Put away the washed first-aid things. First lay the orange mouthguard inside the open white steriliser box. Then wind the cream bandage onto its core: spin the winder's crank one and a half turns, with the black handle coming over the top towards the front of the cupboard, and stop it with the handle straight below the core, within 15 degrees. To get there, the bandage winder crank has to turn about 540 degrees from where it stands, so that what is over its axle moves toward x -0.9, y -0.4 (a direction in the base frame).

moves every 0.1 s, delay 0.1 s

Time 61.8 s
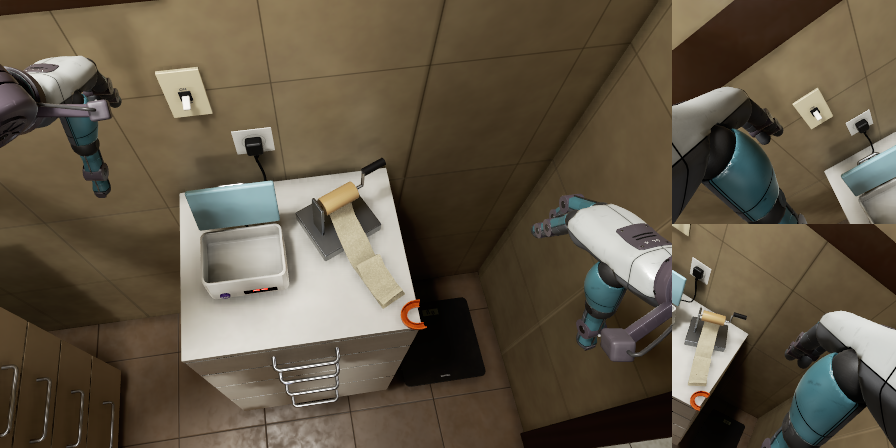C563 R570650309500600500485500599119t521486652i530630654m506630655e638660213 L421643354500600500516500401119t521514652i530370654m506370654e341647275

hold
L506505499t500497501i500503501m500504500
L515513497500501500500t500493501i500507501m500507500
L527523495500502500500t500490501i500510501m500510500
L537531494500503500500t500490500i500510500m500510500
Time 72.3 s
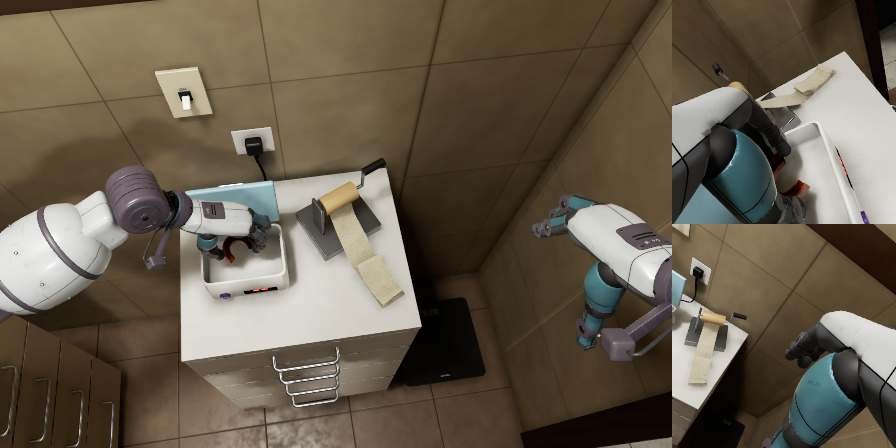C563 R570650309500600500485500599119t521486652i530630654m506630655e638660213 L450735356501600500405501469053t522480653i530407655m505406654e334704287

hold
L500502500
L499511500
L499522499501499500500
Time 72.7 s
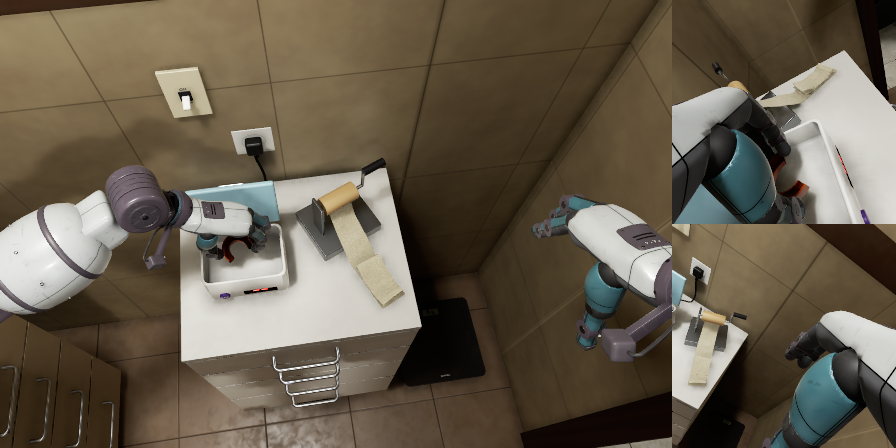C563 R570650309500600500485500599119t521486652i530630654m506630655e638660213 L449736356501600500405501469053t521480653i530407654m506405655e334704287

L499529499
L499529499e497511496
L499523500t500491499
L500515500t500493499i499502500m500504499
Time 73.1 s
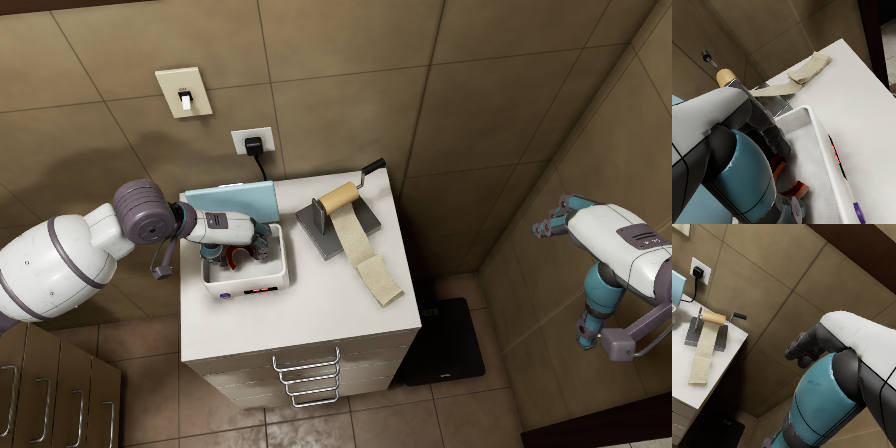C563 R570650309500600500485500599119t521486652i530630654m506630655e638660213 L449746356501600501405501468053t521480653i530407654m506405655e333709285

L500507500t500498500i500501500m500502500
Lt500501500i500499500m500499500
hold
Lt500501500i500499500
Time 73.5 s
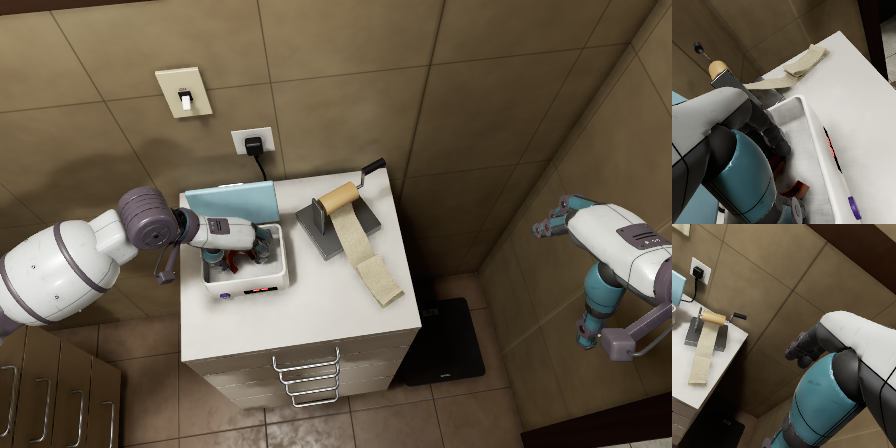C563 R570650309500600500485500599119t521486652i530630654m506630655e638660213 L449750356501600501405501468055t521481653i531407654m506405655e333711285

Li500498500m500499500
Lt500503500i500496500m500497500
Lt500506500i500492500m500493500
Lt500504500m500495500
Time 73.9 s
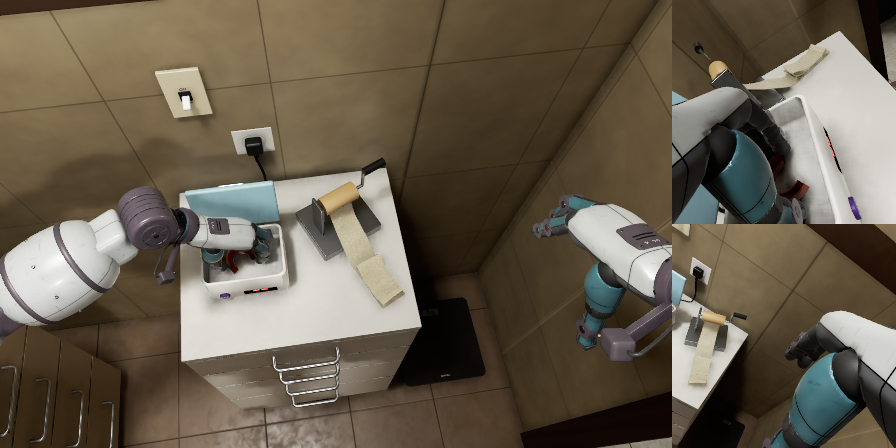C563 R570650309500600500485500599119t521486652i530630654m506630655e638660213 L449750356501600501405501468059t521483653i531404654m506402655e333711285

Li499496500
hold
hold
L500499500
hold
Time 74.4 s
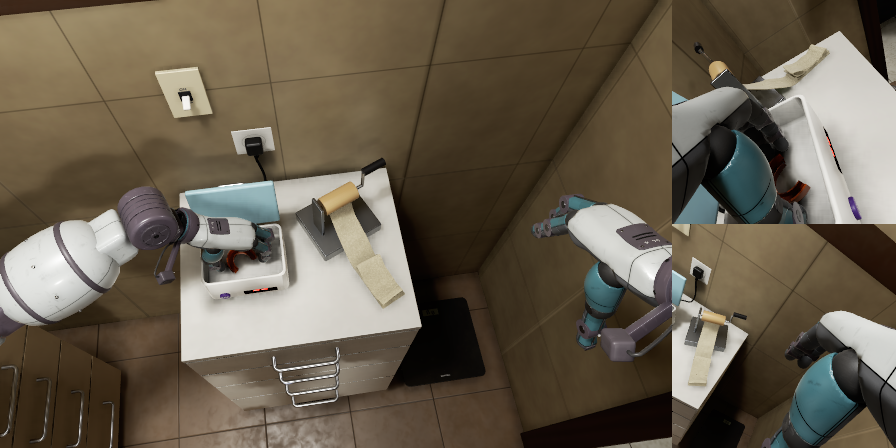C563 R570650309500600500485500599119t521486652i530630654m506630655e638660213 L449750356501600501405501468068t521487653i530398654m506398655e333711285

L500498500
hold
hold
hold
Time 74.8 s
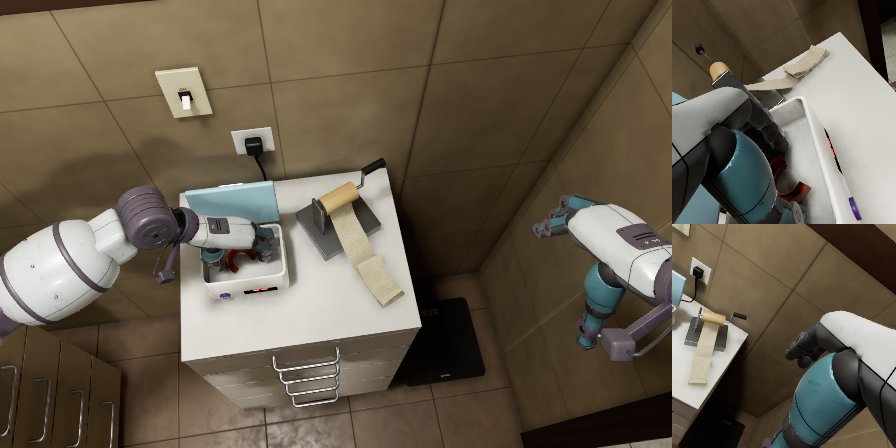C563 R570650309500600500485500599119t521486652i530630654m506630655e638660213 L449749356501600501405501468068t521487653i530398654m506398655e333710285

R498507509498502503500t500503501i500497501m500497500 L500491500
R496516520496505506500t500506501i500493501m500493500 L500480500
R494526532493508509500t500509501i500491501m500490500 L500467500e501483502
R493530539492509512500t500510500i500491500m500490500 L500459499e502478503
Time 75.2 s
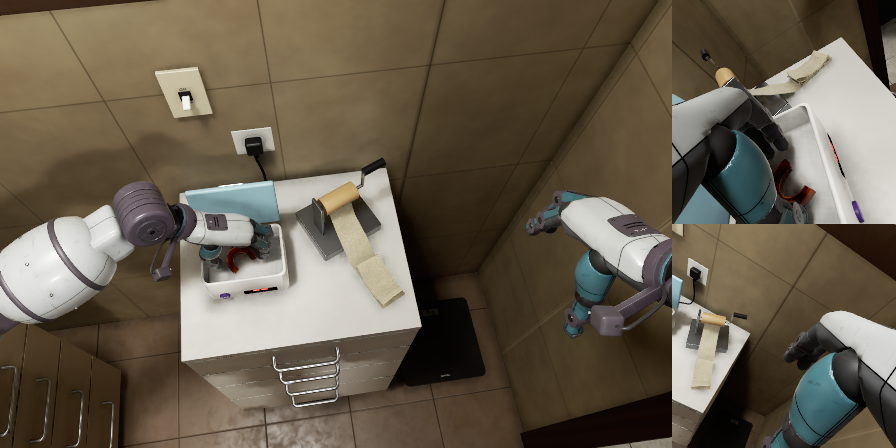C563 R568655314494600496490504599112t521491653i530623655m506625654e638660215 L449744356501600501405501468068t521487653i530398654m506398655e333709285

R491533542492510513500t500510500i500491500m500490500 L498452493e500475500
R491533543492511513500t500511500i500490500m500490500 L495450483e496476495
R490532543492511513500t500511500i500490500m500489500 L491452472e489477487
R489532542492510513500t500511500i500490500m500489500 L489460464
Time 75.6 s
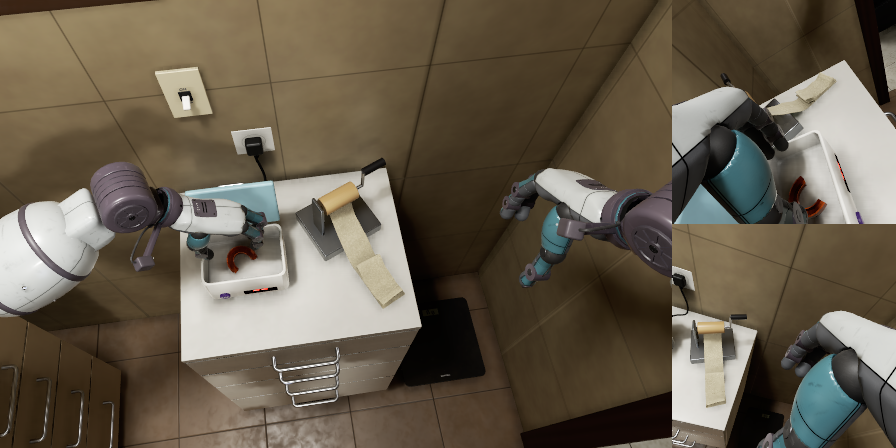C563 R564668331475596485503517599086t522505653i530611655m506612654e637656223 L448724351501600501405501468068t521487653i530398654m506398655e332699285

R489532542492511513500t500511500i500490500m500489500 L490470468
R489532543492511513500t500510500i500489500m500489500 L493479476
R489533544492511513500t500510500i500489500m500489500 L496489487
R488533544492511513500t500509500i500489500m500489500
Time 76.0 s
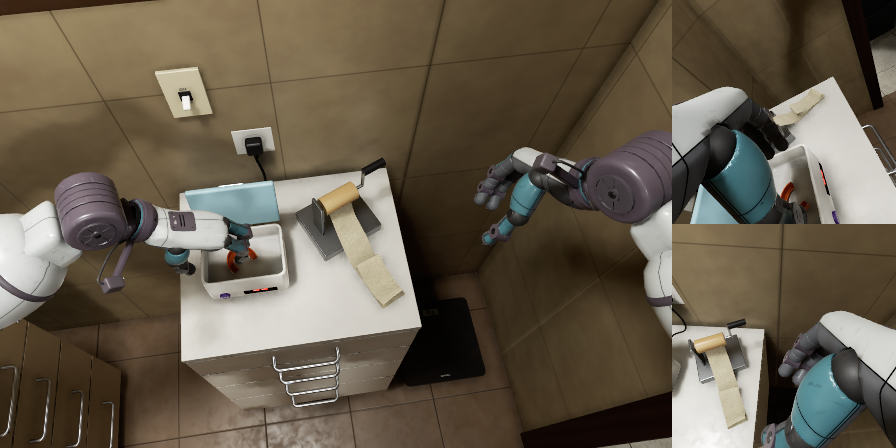C563 R558681348456587477513531594058t522518653i530597655m506597655e634652234 L444712339501600502405501468068t521487653i530398654m506398655e327693278

R488532543493511513500t500509500i500490500m500490500
R488531543493511513500t500509500m500495500
R488531543492511513500t500503500i500495500m500495500
R487531543492511514500t500506498i500492498m500496499
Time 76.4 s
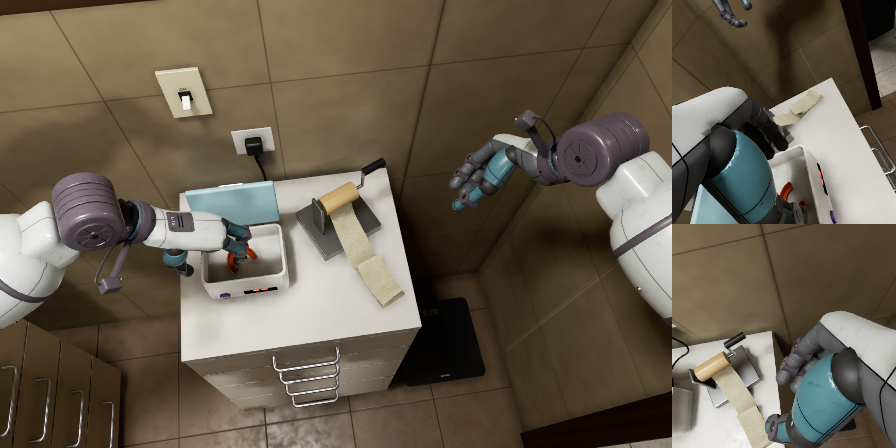C563 R552694365438574475520546587036t522529653i530586655m506586655e630650248 L444712339501600501405501468068t521487653i530398654m506398655e327693278

R486531543492511514500t499500500i500498500m500499500
R486531543492512513500t500502500i500501500m500499500
R486531543492512513500t501507499i500496499m500497499e485503537
R485530542492512513500t500500501i500501500m500499500
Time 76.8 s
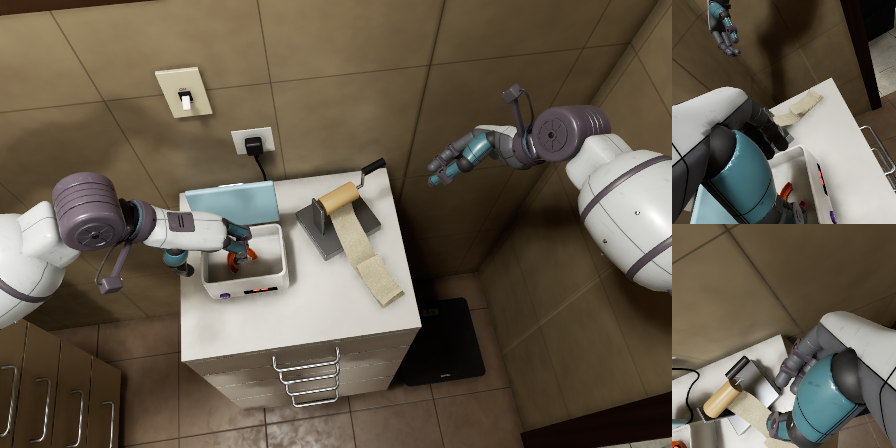C563 R546707383422558477522561576031t521532653i530582654m506583654e624650264 L444712339501600501405501468068t521487653i530398654m506398655e327693278

R485530542492511513500t500501500i501500500
R485529542493511513500t500498501i500503501
R487525536494510511500m500501500e492523531
R489519529495508509500t500499500e497527524
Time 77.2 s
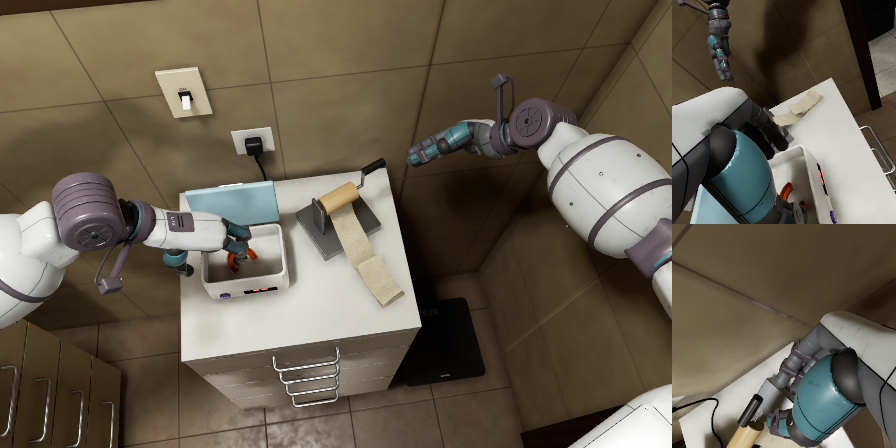C563 R539719400410540484521573565029t522533653i530582655m506583654e618654281 L444712339501600501405501468068t521487653i530398654m506398655e327693278

R492513520496506507500e500526517
R494509514497505505500e501521511
R497504507499503503500
hold
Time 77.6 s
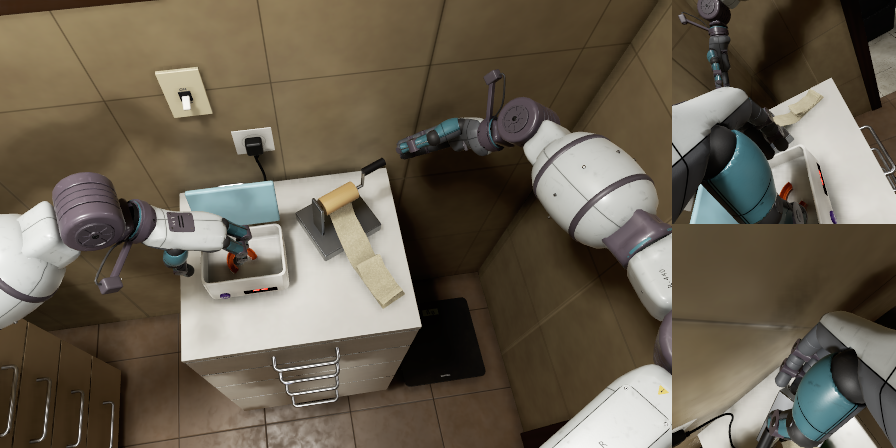C563 R536724408406532488519579559030t522533653i530583655m506583654e616664289 L444712339501600501405501468068t521487653i530398654m506398655e327693278

R500499500
hold
Ri500501500
Rt518506500i501516501m500506502
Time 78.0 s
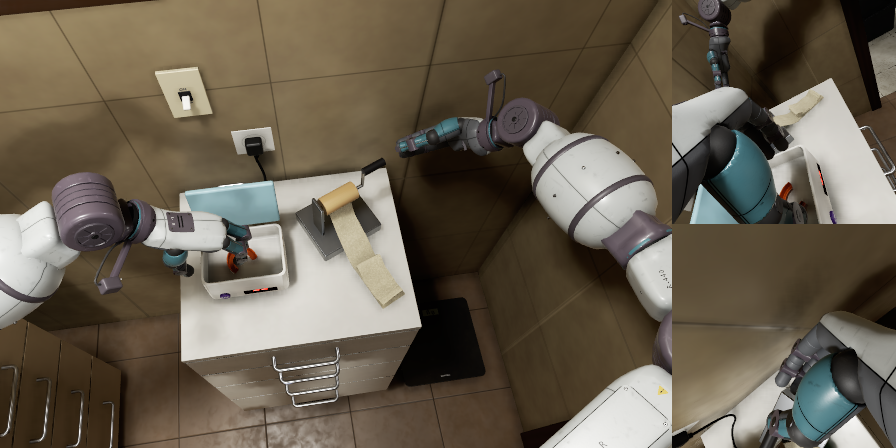C563 R536723408406531489519579559030t522533653i530583655m506583654e617665290 L444712339501600501405501468068t521487653i530398654m506398655e327693278

Rt549530490i503544497m499527506
Rt561553472i506575479m499569498
Rt542568453i506567471m500583481
Rt501568447i504542472m501563473
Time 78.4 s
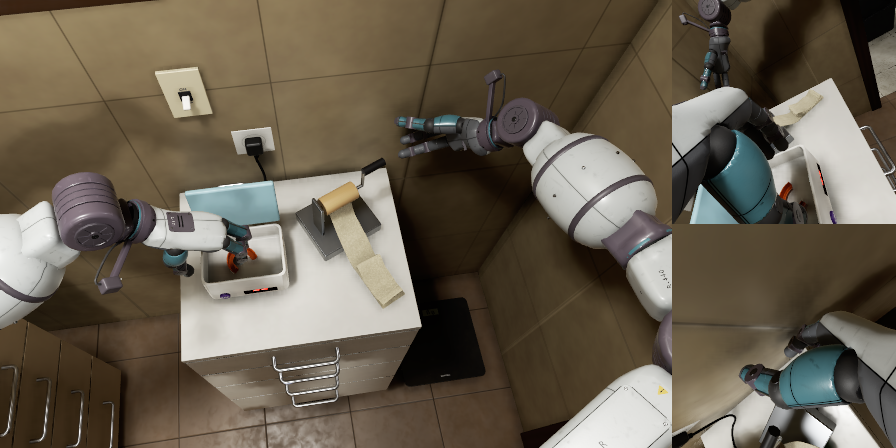C563 R536724408406531489519579559049t582572636i534647645m505636659e617665290 L444712339501600501405501468068t521487653i530398654m506398655e327693278

Rt486552457i504520482m501531479
Rt488539467i502504497m501513489
Rt493518484i497488512m500498501
Rt492496497i492450531m499447523
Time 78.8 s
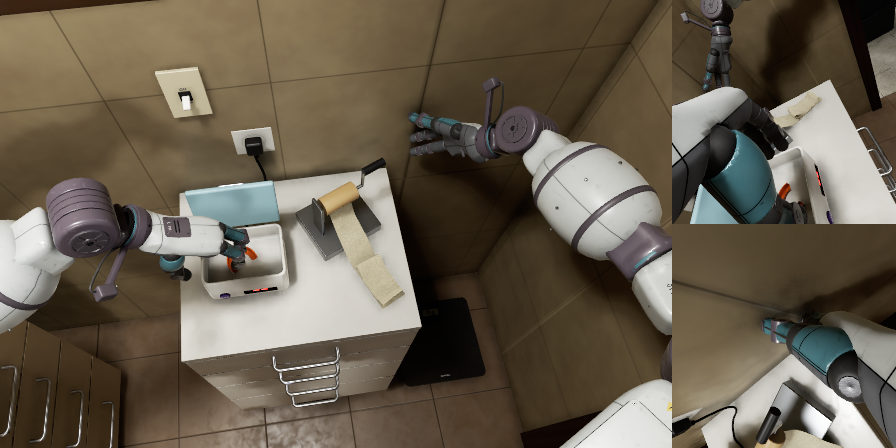C563 R534721403406532489519576562045t578612610i536671626m506684632e618665288 L444711336501600502405502468068t521487653i530398654m506398655e327693278

Rt485477501i489416529m500391504
Rt473460495i494409513m503388457
Rt465453490i499443500m503435444
Rt475466491i500476496m502482464
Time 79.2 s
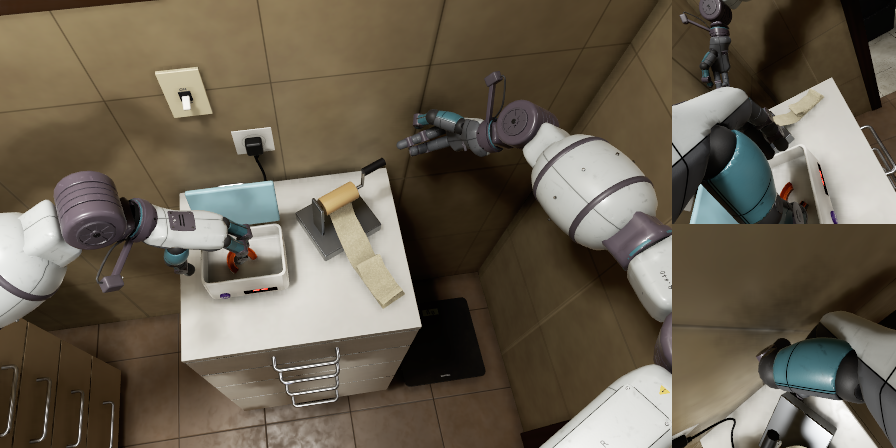C563 R536724410406532490520578560000t552583610i525577658m507561618e617665289 L444713340501600501405501468068t521487653i530398654m506398655e327693278

Rt485484494i500496499m501497490
Rt491495494i500498499m500499493
R499503502t497499497i501495499
R491503503500502500500t498499497i501495499m500500496e500502501
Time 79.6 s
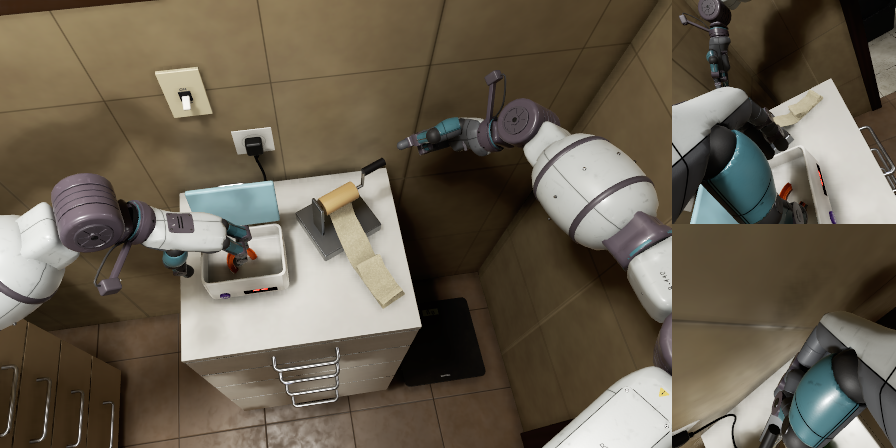C563 R536723408406531489519578559000t533555604i525564655m508554595e617665290 L444712338501600501405501468068t521487653i530398654m506398655e327693278

R482502501501503499500e500504502
R472502497501505498500
R466502493501506498500t499501498
R468502489501504499500t499501498
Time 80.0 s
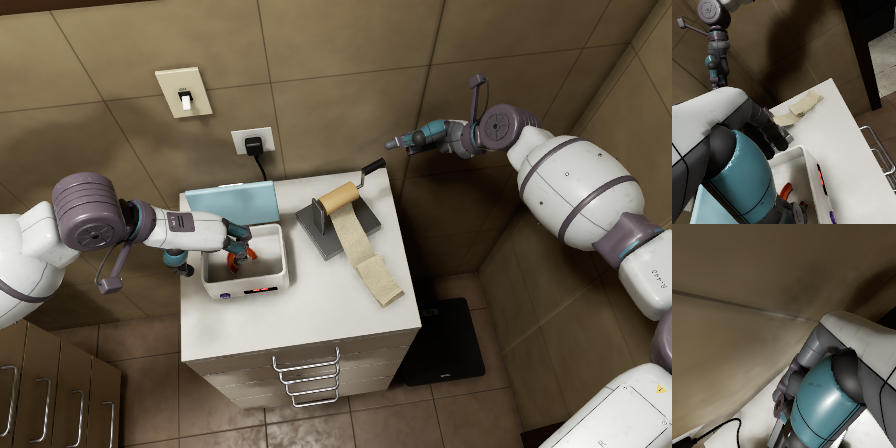C563 R527725408406533494524578558000t531553602i526560654m508554593e616665290 L444712339501600501405501468068t521487653i530398654m506398655e327693278

R477502487
R491501487
R502500487
R508498484
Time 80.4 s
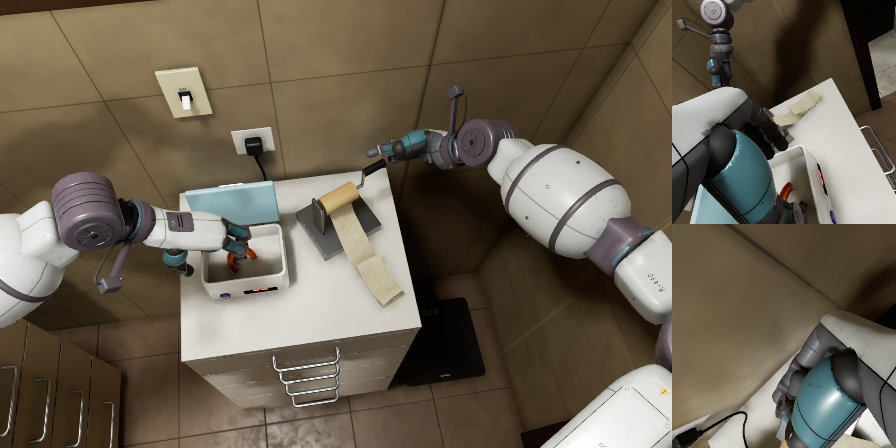C563 R520725404406533497525577559000t530554601i526560654m508555592e615661289 L444712339501600501405501468068t521487653i530398654m506398655e327693278

R510497481
R513499478
R516504475500500500500
R518512473
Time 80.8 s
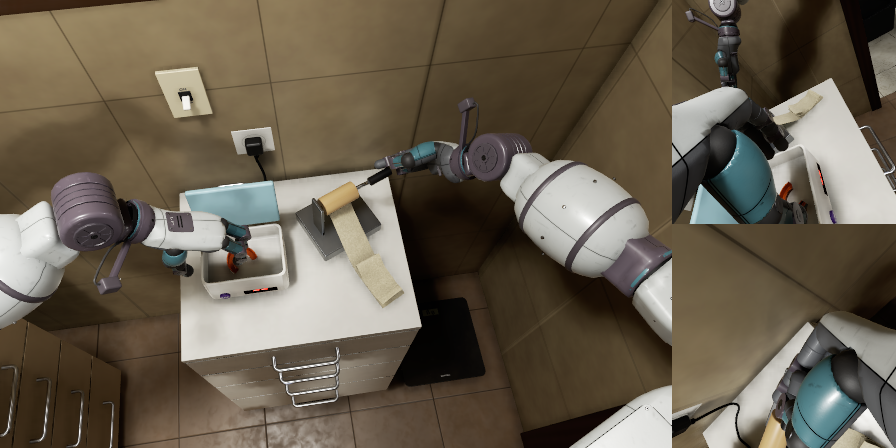C563 R524725395406533497526577559000t530554600i526560654m508554593e621663282 L444712339501600501405501468068t521487653i530398654m506398655e327693278

R517520474
R513528480i499500500
R508534487
R502536497
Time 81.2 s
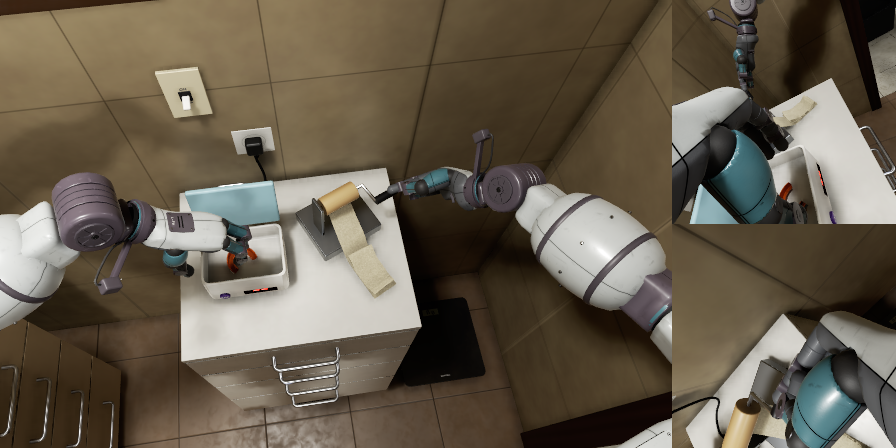C563 R531734386406533497525577559000t530554600i526560654m508554593e629669273 L444712339501600501405501468068t521487653i530398654m506398655e327693278

R497536506
R491532515
R487527521
R483518527
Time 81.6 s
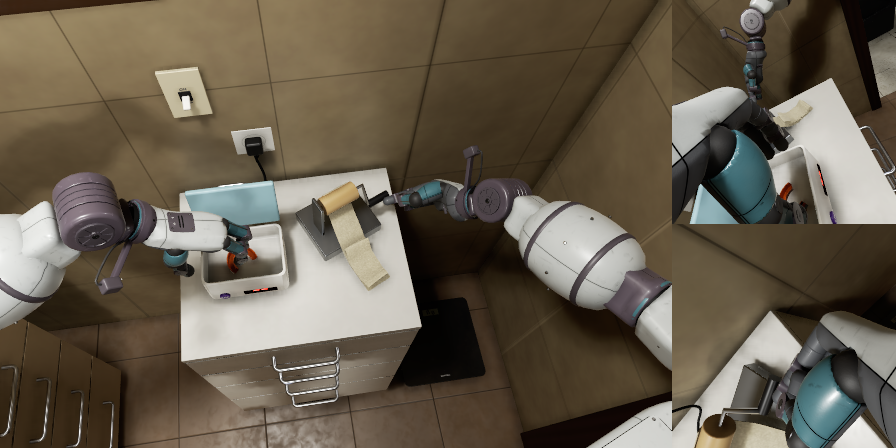C563 R529748389406533497525577558000t530554600i526560654m508554593e627673277 L444712339501600501405501468068t521487653i530398654m506398655e327693278

R481509530
R480499531
R481491530
R483482527
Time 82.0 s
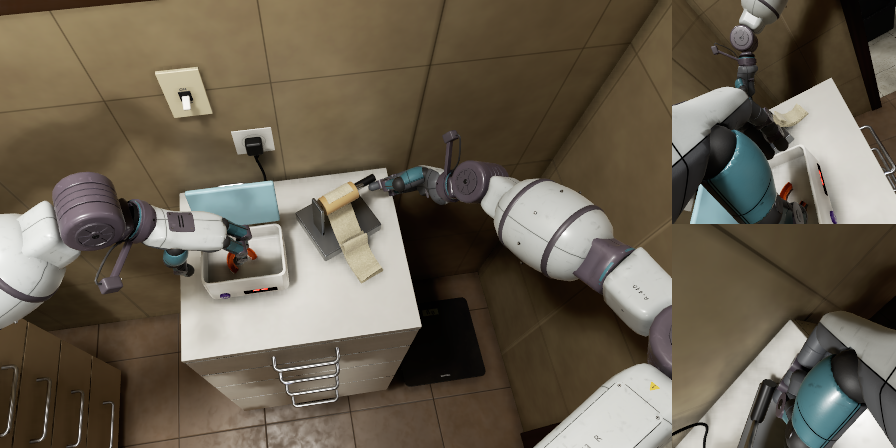C563 R521751401406533496525577558000t530554600i526560654m508554593e618672291 L444712339501600501405501468068t521487653i530398654m506398655e327693278

R485475523
R490468516
R495464508i500498499
R501463497
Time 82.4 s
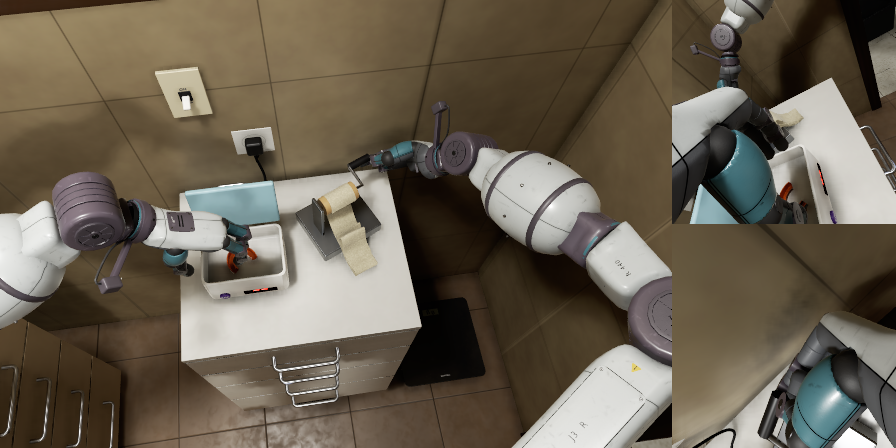C563 R516740410406533497525577558000t530554600i526561654m508554593e611668297 L444712339501600501405501468068t521487653i530398654m506398655e327693278

R507465489
R512471481i499500500
R515478476i499501501
R518488471
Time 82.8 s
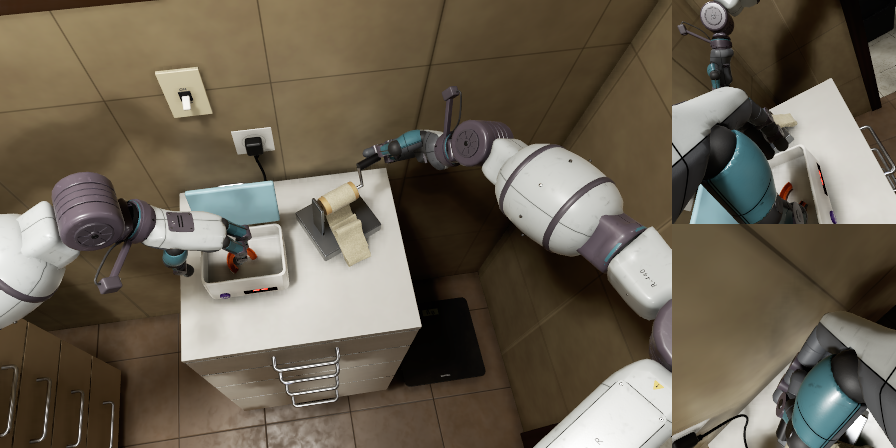C563 R519727404406533497526577559000t530554600i526560654m508554593e614662291 L444712339501600501405501468068t521487653i530398654m506398655e327693278

R520496469i500497499
R520506469 L500500500
R519514471
R515523476
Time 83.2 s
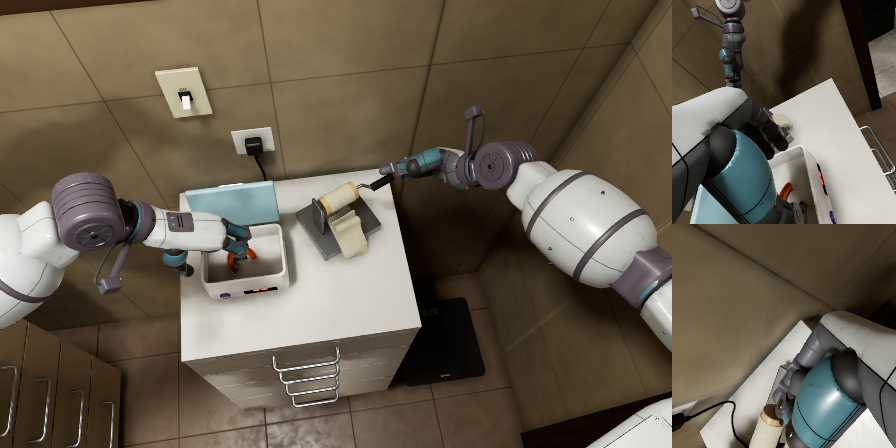C563 R527726392406533498526577559000t530554600i526559654m508554593e624665279 L444712339501600501405501468068t521487653i530398654m506398655e327693278

R512530481
R507535489
R502536498
R496533506
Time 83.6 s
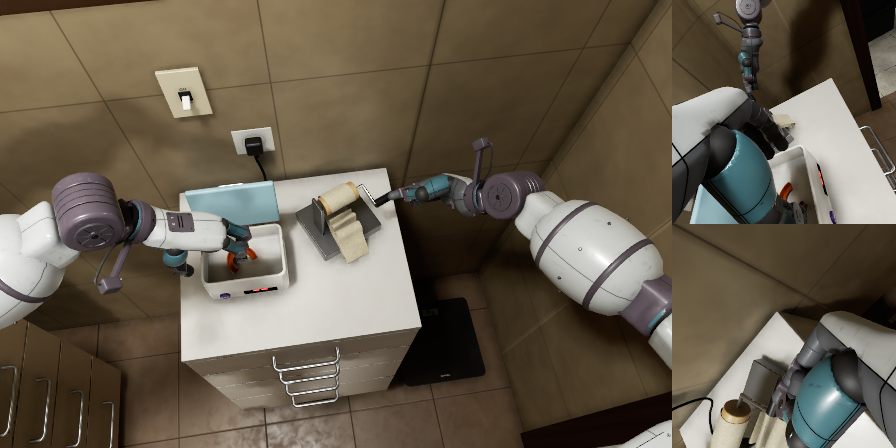C563 R531738385406533497525577559000t530554600i526559653m508554593e630672272 L444712339501600501405501468068t521487653i530398654m506398655e327693278

R492527512
R491519514
R491513514
R493508511
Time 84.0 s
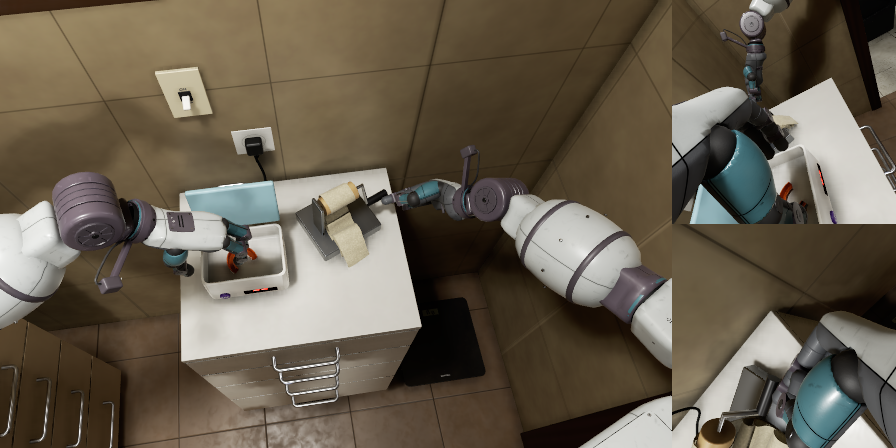C563 R528749389406533497525577558000t530554600i526559653m508554593e627673279 L444712339501600501405501468068t521487653i530398654m506398655e327693278

R495504508i499500500
R498502505
R499500502
hold
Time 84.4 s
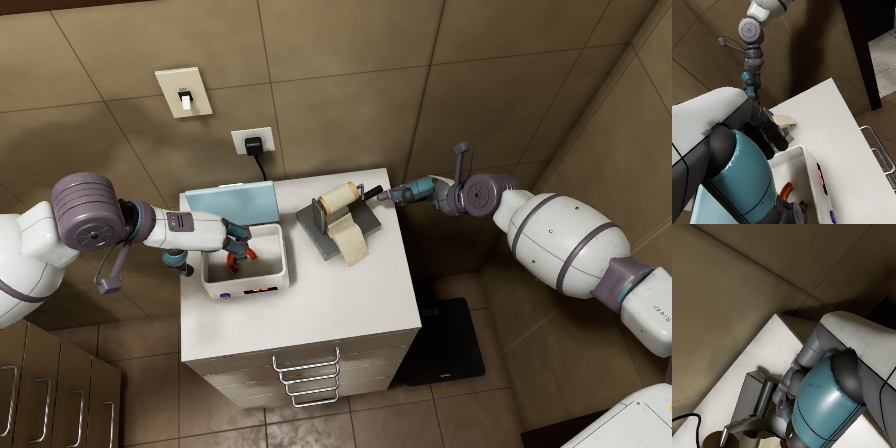C563 R526750393406533497525577558000t530554600i526560654m508554593e624673283 L444712339501600501405501468068t521487653i530398654m506398655e327693278

hold
R510499498i500499500
R521498496
R531493492
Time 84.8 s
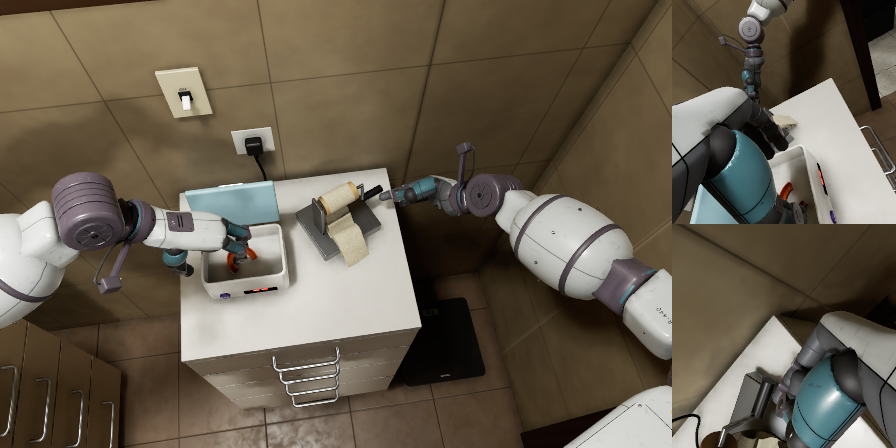C563 R529750392406533497526577558000t530554600i526559654m508554593e625673282 L444712339501600501405501468068t521487653i530398654m506398655e327693278

R535486489
R533476487
R528470486
R522471488
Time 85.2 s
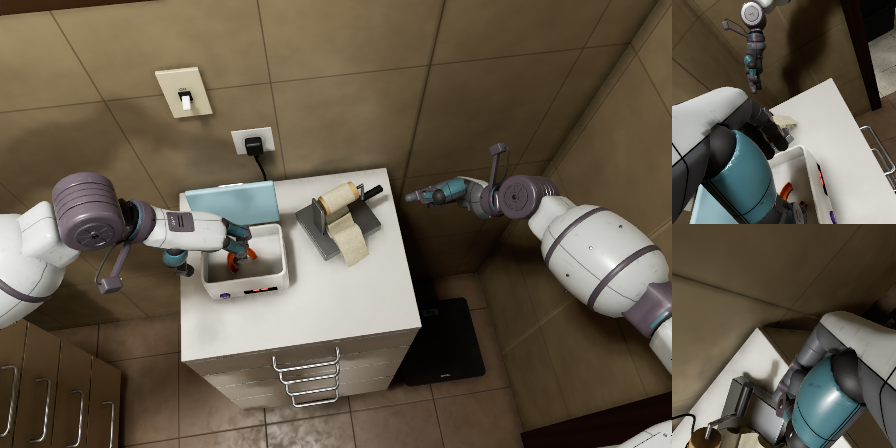C563 R542743388406533498525577559000t530554600i526559653m508554593e632678272 L444712339501600501405501468068t521487653i530398654m506398655e327693278

R516477490
R511483493
R508488495
R504493497
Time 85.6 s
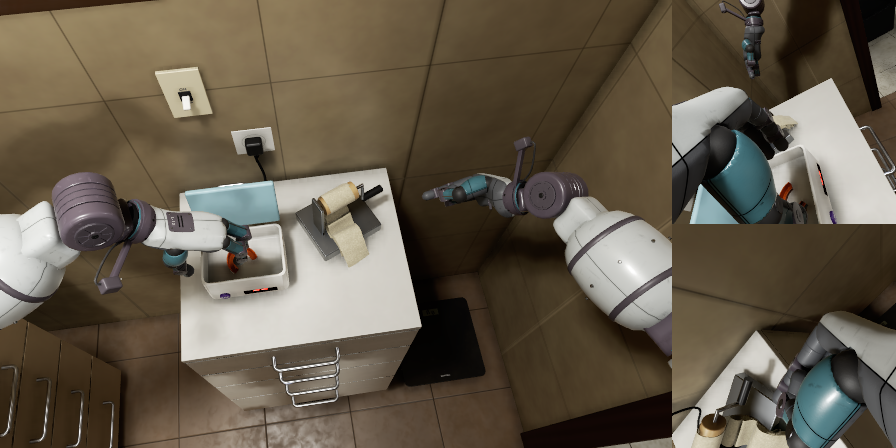C563 R549734384406533497526577558000t530554600i526559653m508554593e636681263 L444712339501600501405501468068t521487653i530398654m506398655e327693278

hold
R500500500
hold
hold
hold
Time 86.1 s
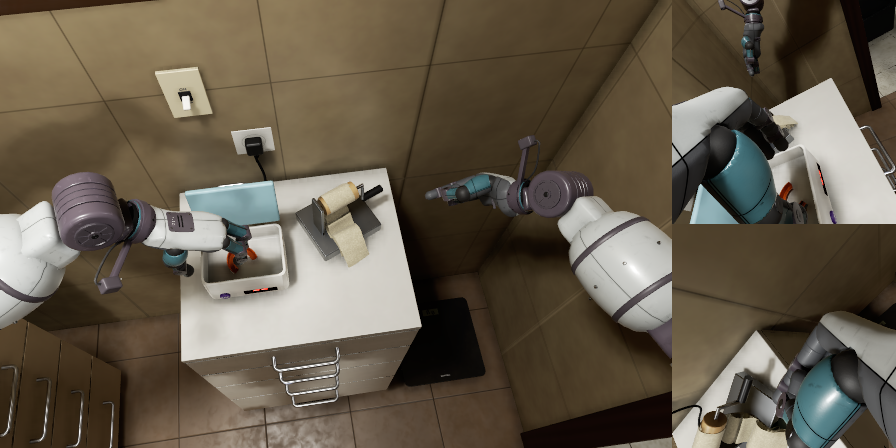C563 R550733383406533497525577558000t530554600i526559653m508554593e636682262 L444712339501600501405501468068t521487653i530398654m506398655e327693278

hold
hold
hold
hold
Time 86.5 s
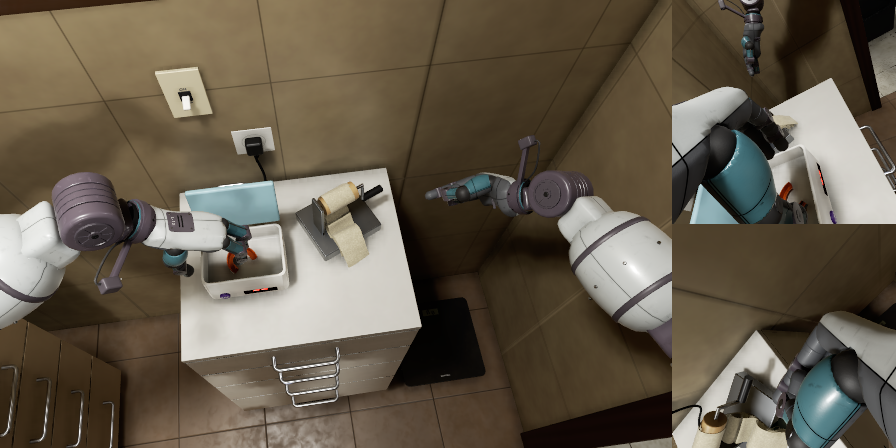C563 R550733383406533497525577558000t530554600i526559653m508554593e636682262 L444712339501600501405501468068t521487653i530398654m506398655e327693278

hold
hold
hold
hold
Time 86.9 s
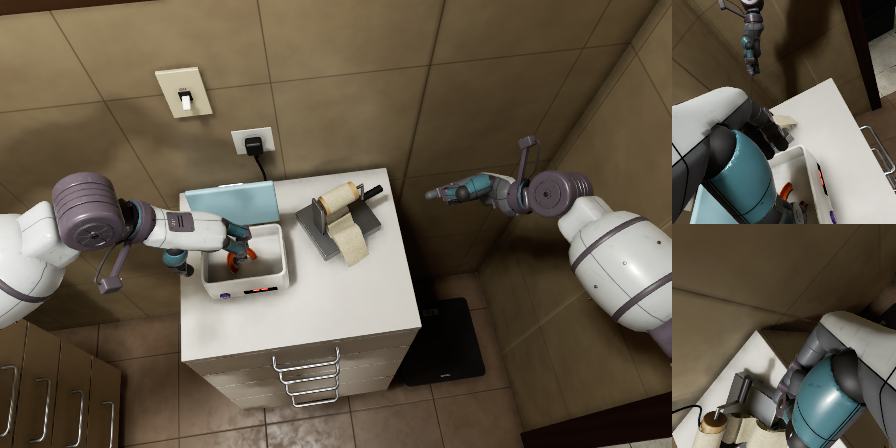C563 R550733383406533497525577558000t530554600i526559653m508554593e636682262 L444712339501600501405501468068t521487653i530398654m506398655e327693278

done
